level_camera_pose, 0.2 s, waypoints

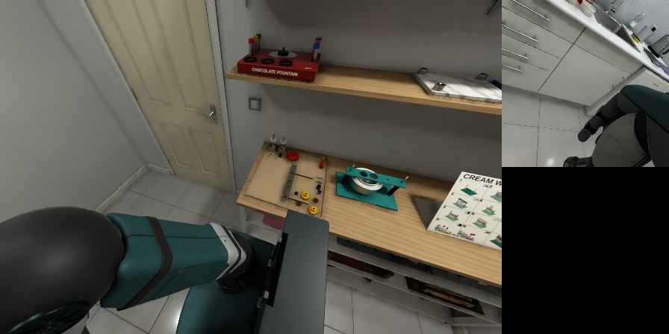R -390 676 -158, 1 100 -3, -81 -1 -59, 13, tips 15 27 124, 15 66 125, 6 44 75. Base. Head -70 47. Camera 796, 0 73 68, 100 0 0
R402669211501600497419499441013t500500500i500500500m500500500 B500500500 E500500

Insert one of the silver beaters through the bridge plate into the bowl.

R402669211501600497419499442013 B500500483
